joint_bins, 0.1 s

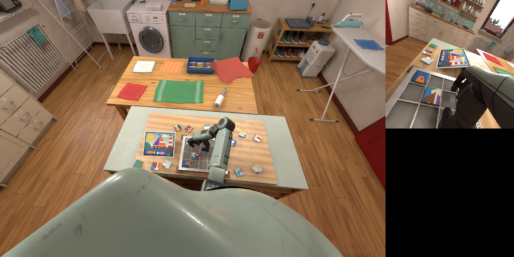R joints -30 18 79 39 -103 -73, 399 335 50, -20 -10 -97, -42 91 0, 28, tips 22 23 129, 22 89 131, 8 52 89, -13 48 79. Torso joints 723. Base. Head 46 55. Camera 79 52 892, 39 41 -82, 72 -69 0

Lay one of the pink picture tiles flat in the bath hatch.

130 133 120 128 140 144 63 128 128 128 128 128 128 128 128 128 128 128 128 128 128 128 128 128 128
